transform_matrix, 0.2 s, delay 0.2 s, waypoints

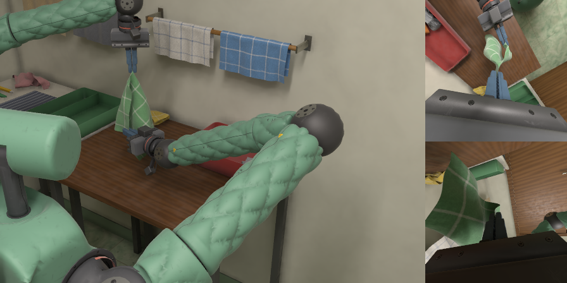R 639 274 178, 21 98 -3, -98 21 1, 2. L 698 290 370, 0 0 -100, -64 77 0, 2. Camera -357 -710 903, 73 48 -48, 56 -83 2
right matrix: -0.013 -0.978 0.207 0.639 -0.030 0.207 0.978 0.274 -0.999 0.007 -0.032 0.178; gripper: 0.002
left matrix: -0.766 -0.643 0.003 0.698 -0.643 0.766 0.003 0.290 -0.005 0.000 -1.000 0.370; gripper: 0.002

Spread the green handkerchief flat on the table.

right matrix: -0.037 -0.983 0.178 0.635 -0.201 0.181 0.963 0.249 -0.979 0.000 -0.204 0.188; gripper: 0.003
left matrix: -0.699 -0.715 0.001 0.685 -0.715 0.699 0.002 0.296 -0.002 0.000 -1.000 0.359; gripper: 0.003
